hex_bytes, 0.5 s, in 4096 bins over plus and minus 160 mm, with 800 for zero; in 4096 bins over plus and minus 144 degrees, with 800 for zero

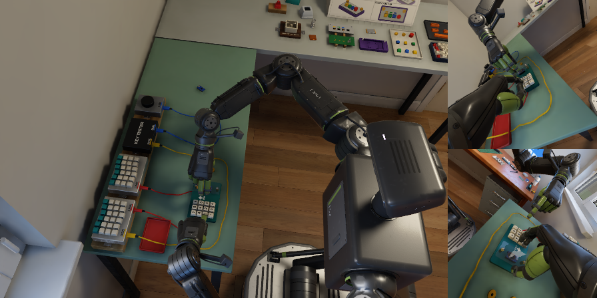R -11 1075 567, 1 100 -5, -14 -4 -99, 56, tips 15 11 124, 24 82 125, 6 83 125, -10 40 66, -21 39 60. L -31 1071 379, 1 99 15, -9 15 -99, 0, tips 33 -78 94, 29 -110 121, 6 -40 64, -10 -38 59, -22 -38 55. Base. Camera 1140, 4 84 55, 100 -4 0

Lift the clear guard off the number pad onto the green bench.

81B7E48B58108077FA6A8800800800800800800800800800800800800800800800800800800800800800FFF800800800800800800800800800800800800800800800800800800
